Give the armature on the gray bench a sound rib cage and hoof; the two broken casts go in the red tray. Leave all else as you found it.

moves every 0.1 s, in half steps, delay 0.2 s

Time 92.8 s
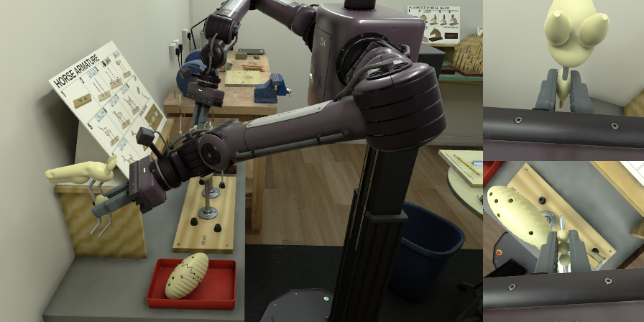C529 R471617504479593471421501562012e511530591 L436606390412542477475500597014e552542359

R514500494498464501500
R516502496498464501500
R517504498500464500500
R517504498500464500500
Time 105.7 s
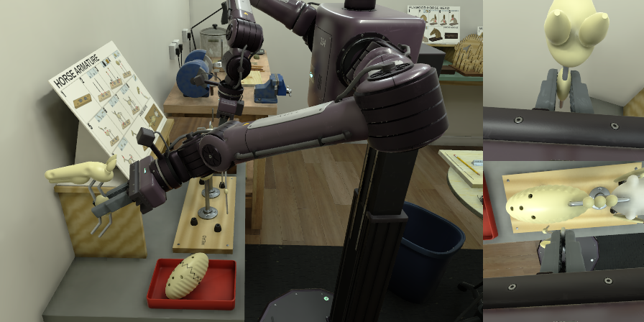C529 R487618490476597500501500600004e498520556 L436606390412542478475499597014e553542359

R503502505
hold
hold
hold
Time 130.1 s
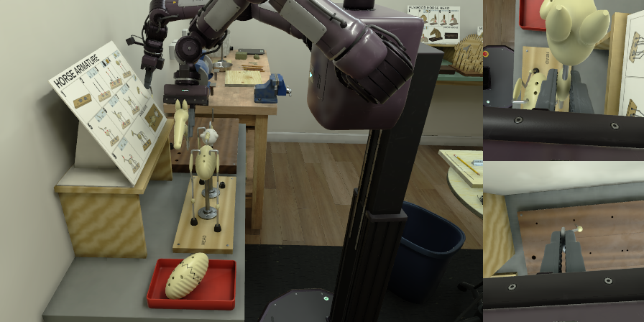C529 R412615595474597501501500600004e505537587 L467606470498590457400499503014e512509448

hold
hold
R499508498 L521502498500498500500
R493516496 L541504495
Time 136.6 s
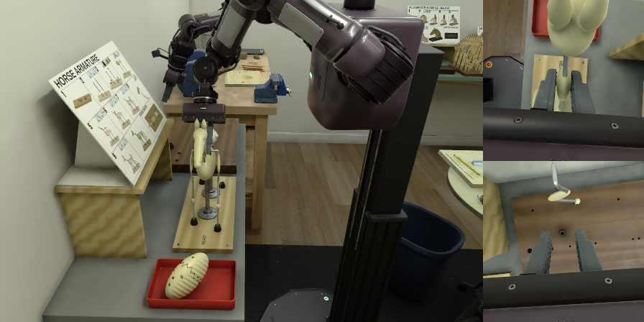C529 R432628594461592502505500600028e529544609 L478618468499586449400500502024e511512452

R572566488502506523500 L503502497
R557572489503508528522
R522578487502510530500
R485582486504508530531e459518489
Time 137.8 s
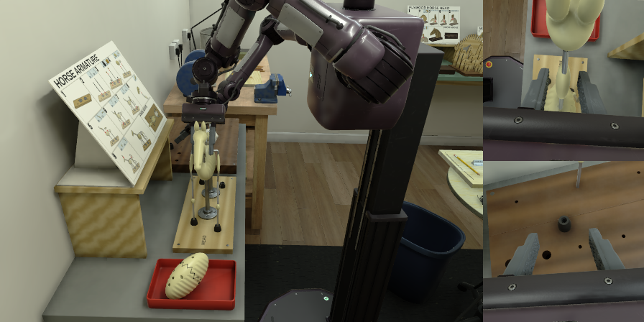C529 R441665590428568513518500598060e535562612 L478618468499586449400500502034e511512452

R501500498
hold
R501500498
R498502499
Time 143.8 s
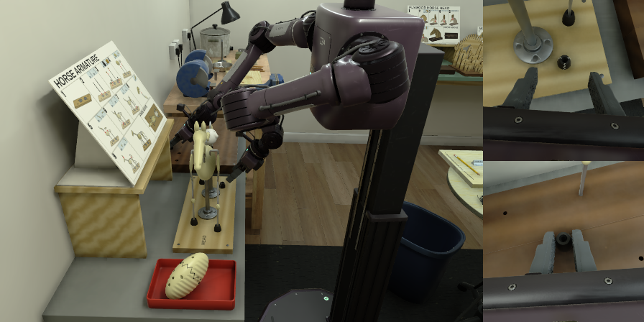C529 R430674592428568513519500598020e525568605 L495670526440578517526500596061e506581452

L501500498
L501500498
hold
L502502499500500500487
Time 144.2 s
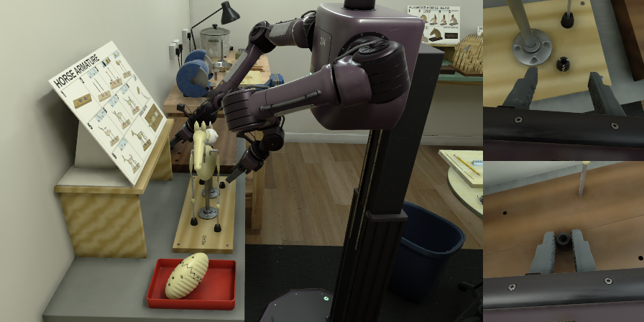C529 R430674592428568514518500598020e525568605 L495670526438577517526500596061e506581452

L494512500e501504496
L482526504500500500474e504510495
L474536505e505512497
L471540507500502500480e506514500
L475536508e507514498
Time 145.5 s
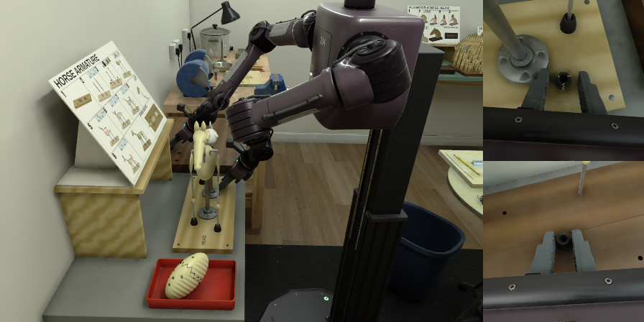C529 R431674592428568514519500598020e525568605 L487681528438577517527500596034e508587451

hold
hold
hold
hold
R505484497 L502494499
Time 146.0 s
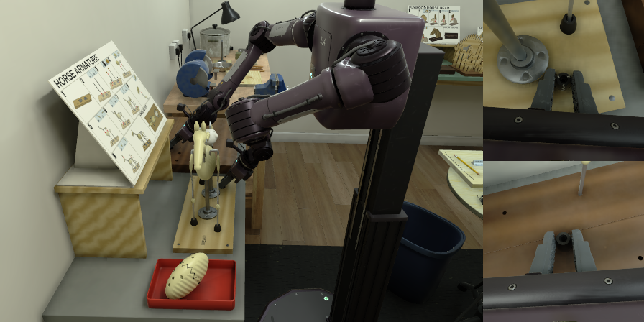C529 R431674592428568514519500598020e525568605 L487681528438577517527500596020e508587451

R512468493500498500500 L502488499e498504491
R532460482500492500500 L502484499e500508485
R555460467500484500500 L505482497e500508485
R570466455500480500500 L516474494e498504483
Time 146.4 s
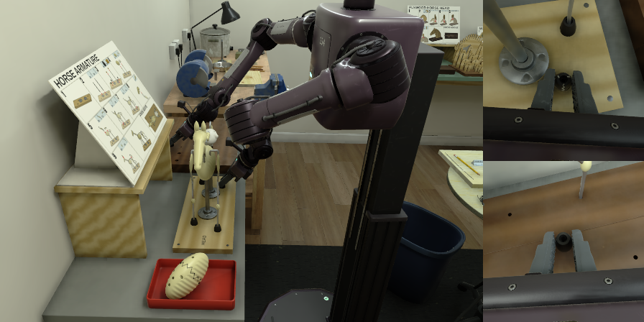C529 R434669590428568512516500599020e529564608 L487679528439577517527500596020e508588449

R580474449500476500500 L528468487
R583478446500474500500 L537462464
R582480442500474500500 L540460438499498502500
R583486438500474500500 L531470415
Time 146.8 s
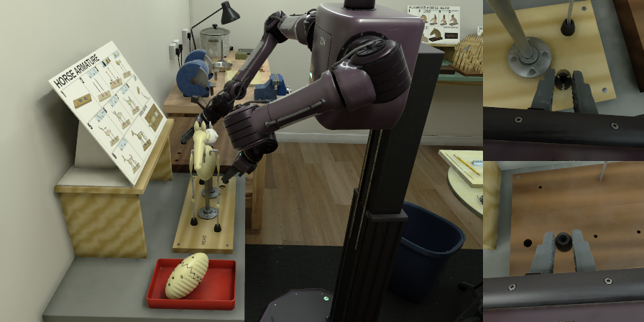C529 R450662580427569499499500600020e542559615 L492672525439577517527500596020e507589442

R581492437500474500500 L522484402500498500500
R579500437498476499500 L516494396500496500500
R580506435498478499500 L512498395
R579512432500478500500 L507500396
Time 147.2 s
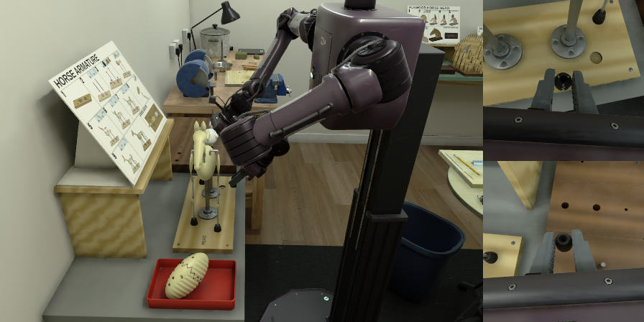C529 R466660568429569487481500598020e551558617 L497667507438577517526500597020e507589429

R577516432500478500500 L506502396500498500500
R575518429500480500500e495518495 L502504395
R570520434500482500500e491524495 L498504400498498499500
R550518452500488500500e491522495 L499504429498498499500
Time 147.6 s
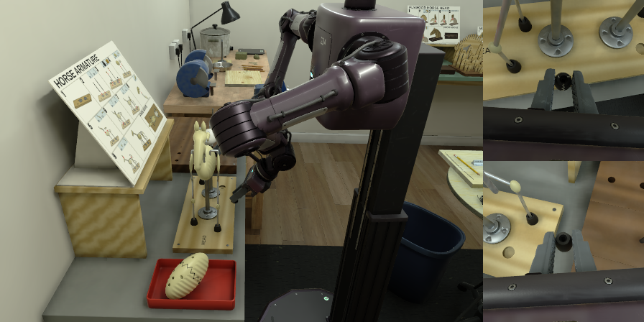C529 R485662551432569474464500593020e552560617 L498666482437576516524499597020e501570413

R527510470498492501500 L499504458
R518510480498494499500 L500504471500498500500
R517510482500496500500 L501506473501498498500e503482482
R517508482502496501500 L503506474e524510428
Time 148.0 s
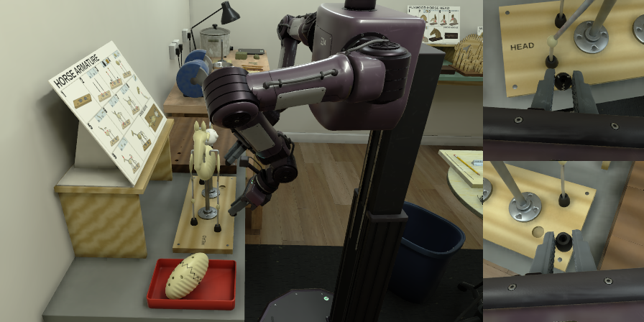C529 R492665543435569468457501590020e551564616 L497666470437577515523500597020e499558414

R518508478502494501500 L502504471e548536385
R519508476500496500500 L498500468e562544386
R514516473500496500500 L495500451501500502500e575540392
R504532464500494500500 L490502421499498502500e593524388
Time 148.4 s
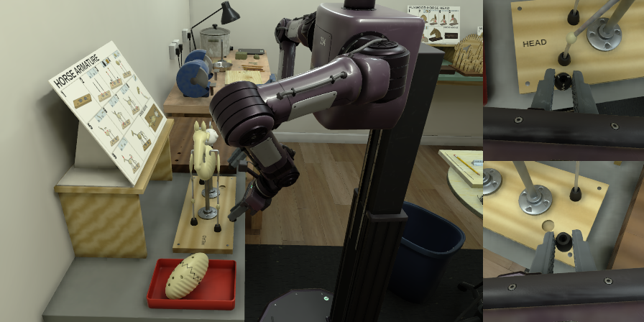C529 R495667539436569467454500589020e549566616 L497667465438578514522500598020e504562400

R493540463500494500500 L489506402e603506395
R485534473 L489506397501498502500e611490406
R487524486 L489506395e618484418
R495510495 L493506397500498500500e624484432
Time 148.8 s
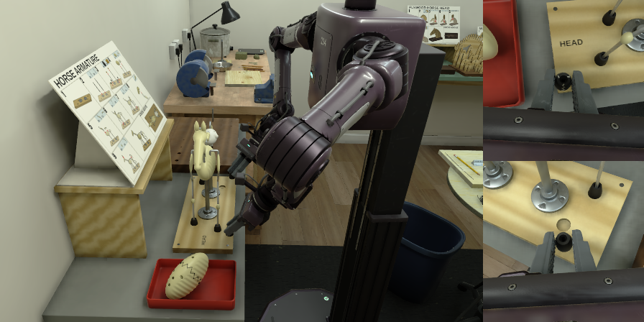C529 R494674532437569464451500587020e541574611 L494667445437577513520500598020e530567371

L494506401500498500500e618482449
L495506405500498500500e600482467
R502502501 L493506419500498500500e578484480
L493504440500498500500e553484488
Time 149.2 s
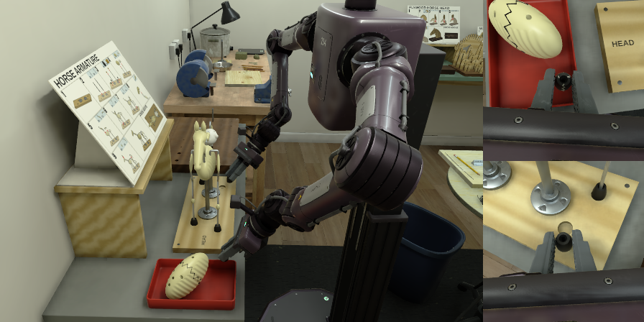C529 R494675531437569464451500587020e540575611 L493668422437577512519500598020e555564359

L497504464e528492495
L500502485
hold
hold
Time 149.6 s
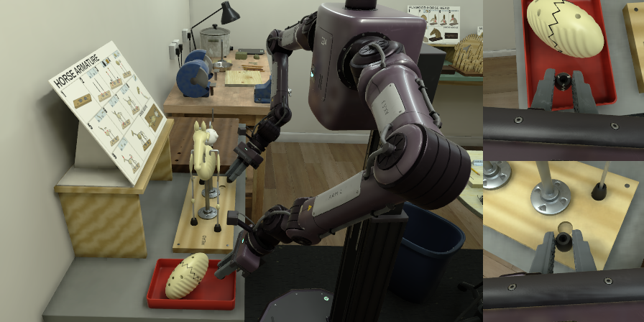C529 R493675531437569464451500587020e540575610 L491669413437577512518500598020e563562357

hold
hold
L501502502
R503502503 L501502504
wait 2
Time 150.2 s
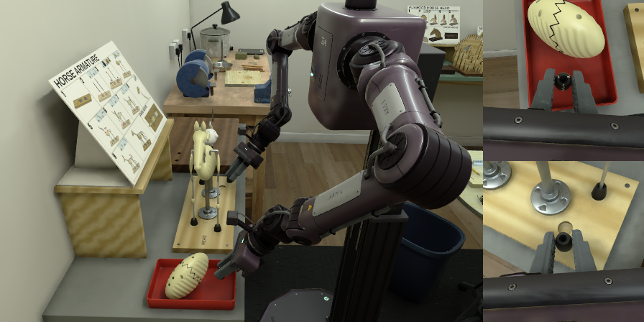C529 R494675531437569464451500587020e540575610 L491669413437577512518500598020e563562357

R502502501
hold
R501502498 L500504500
R493506494502500494500 L496514501
R486508492505500489500 L493524502
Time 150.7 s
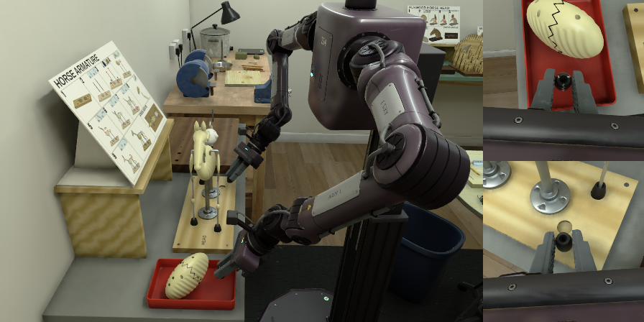C529 R494675531437569464451500587020e540575610 L491669414437577512518500598020e562562357

R478510490508500488500 L489536501e477524508
R476510487508500486500 L487546501
R482510489508500488500 L493542502
R487512494506500491500 L498532501
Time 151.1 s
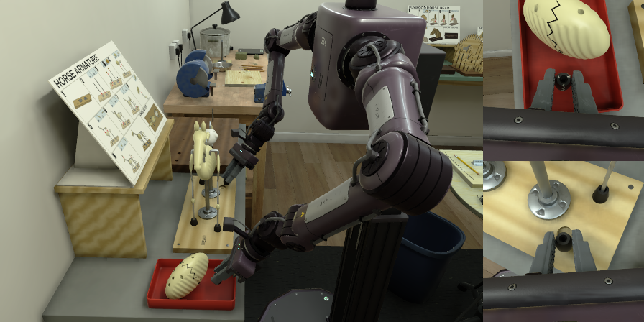C529 R489677529444576468451501587020e537574609 L489677414437577512518500598020e557567359

R494512498504500495500 L502526501
R498508499 L502522501
R499506498 L504514501
R499504498499500502500
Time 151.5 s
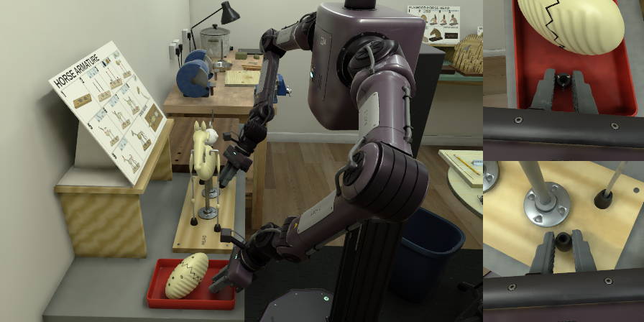C529 R487679528447579470451500587020e534575608 L488682414437577512518500598020e554570361

R500502500497500503500 L502502501
R502502501496500507500
R502502501495500509500
R502502501495500509500
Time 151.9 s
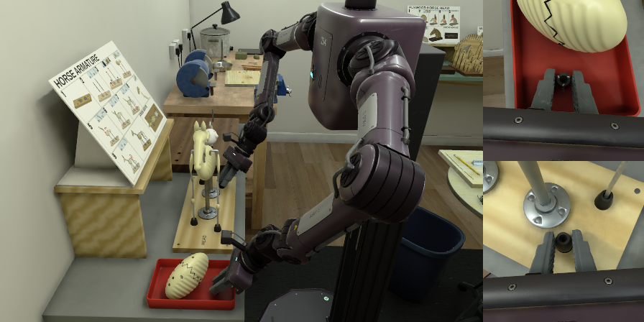C529 R487680528445578469451500587020e534576608 L488683414437577512518500598020e553571361

R502502501495500509500
R502502501495500509500
R504502501495500509500
R504502501496500507500
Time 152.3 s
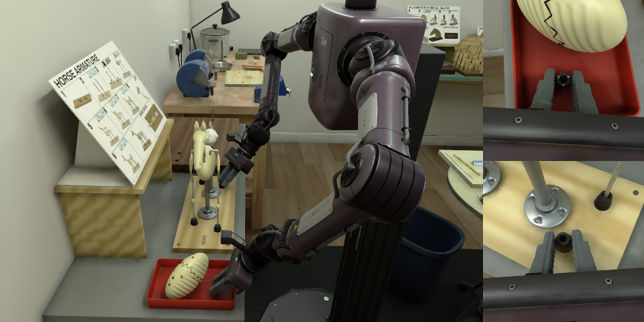C529 R487680528440572466451500587020e535578607 L488683414437577512518500598020e553571361

R504504501496500505500
R504506501
hold
R502504501
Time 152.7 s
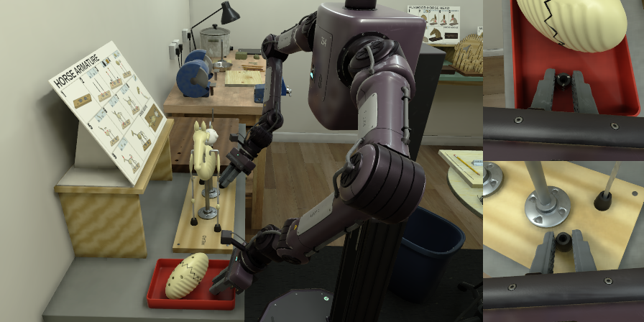C529 R487680528437569464451500587020e536579607 L488683414437577512518500598020e553571361

hold
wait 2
R502500501500500500513 L502502501500500500513
hold
hold
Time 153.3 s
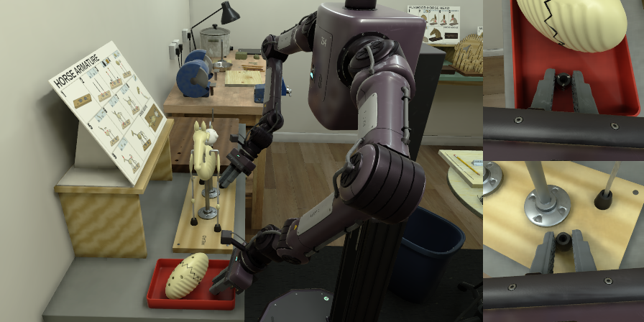C529 R487680528437569465451500587020e536579607 L488683414437577512518500598020e553571361

R502502501
hold
hold
R513488506 L506484500
R527474514 L513464499500500500503
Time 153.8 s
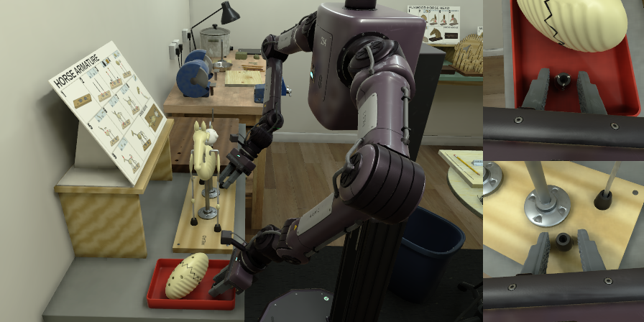C529 R487680528437569465451500587033e536579607 L488683414437577512518500598033e553571361

R538456529 L519444497
R542442545501504496500 L528428497500500500527
R529434560504508493500 L535422499
R518434571505512489500 L542420499500500500540
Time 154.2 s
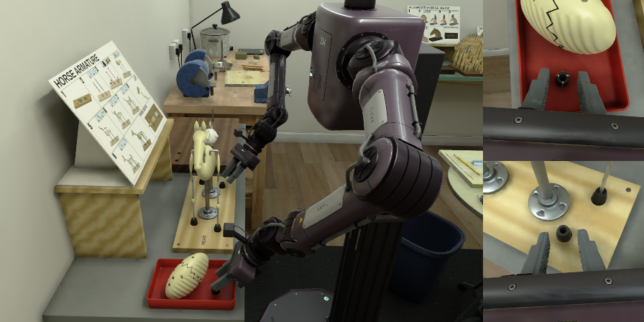C529 R493673533438570465451500587033e544570613 L491673413437577512518500598043e562563358

R506434576506514487500 L546422498500500500534
R499434579506514485500 L548428501500500500536
R482436574506514485500 L539446502
R465438569506514485503 L527464501e555476511
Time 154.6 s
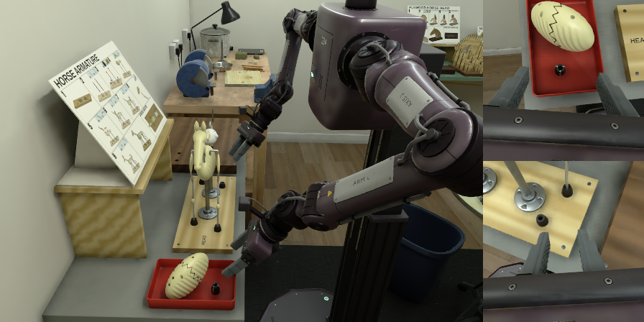C529 R496657548441576474460500592033e564551619 L501655413437577511518500598096e581552357

R445444564506514485500 L513484499
R433450556506514487504
R420454549504514486500
R414460541503512488500
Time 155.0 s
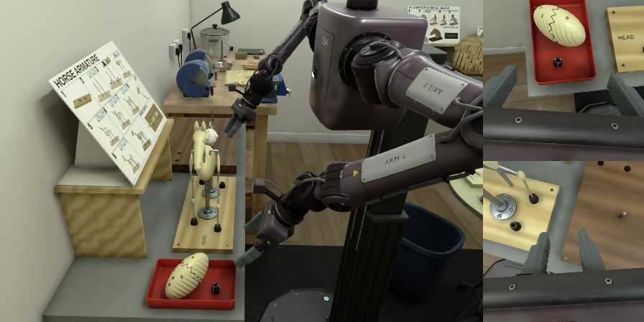C529 R489645562447583482469500595033e573546618 L505648413437577512518500598110e588549358

R411462536503512488500
R414464535503510488504
R414462535503510488500
R414462533503510490500
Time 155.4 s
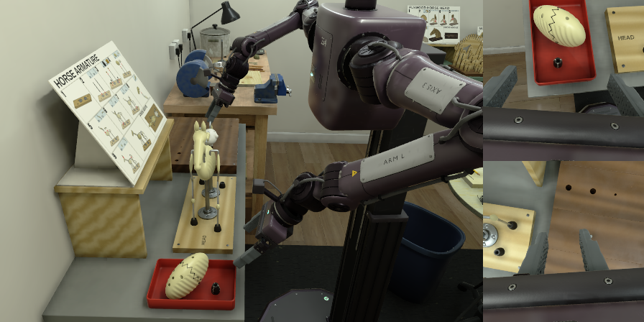C529 R470635572453588489478501598037e562551619 L505648413438577512518500598110e588549358

R412464532503512490500
R412464532503512488503e406504472
R412464532503510488500e406492466
R412462534503510490500e408490458
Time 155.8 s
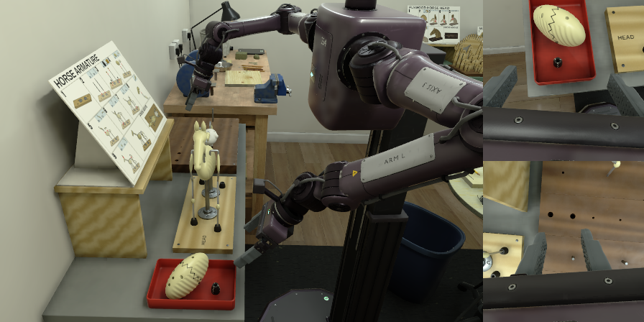C529 R448626580461592494487501599044e539555614 L505648413437577512518500598110e588548358

R414462535503510490500e405490447
R416464533505510491504
R424476529505510491500
R431488525503508490500e415468417
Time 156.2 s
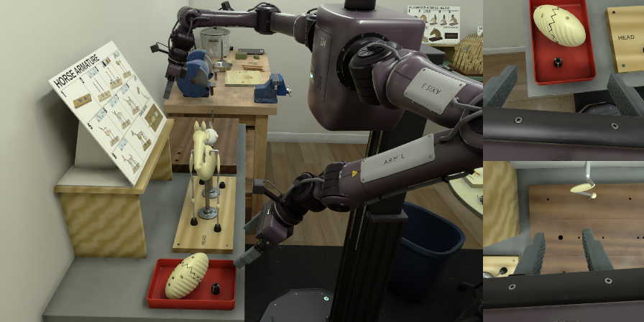C529 R428617588469595498495500600048e519552603 L505648413437577512518500598110e588548358

R447504519504506495500e435468426
R468520512
R490524508
hold
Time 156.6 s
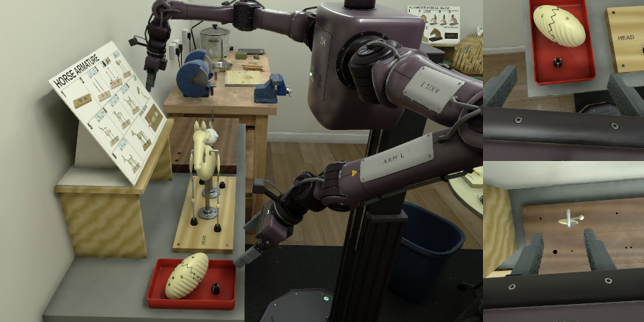C529 R414616593474597501500499600048e505547589 L505649413438577512518500598110e589549358

R503504505
hold
hold
hold
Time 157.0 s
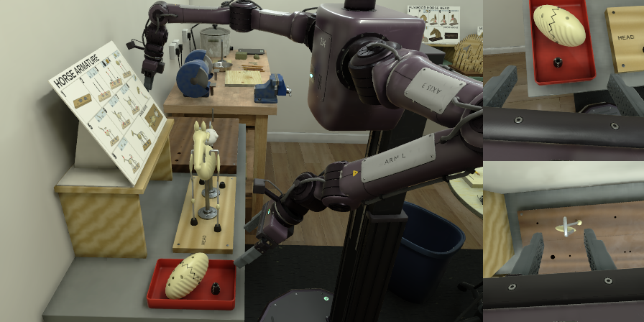C529 R413618593474596502500498600048e505548589 L505648413437577512518500598110e589548358

hold
hold
R506500500 L504502499
hold
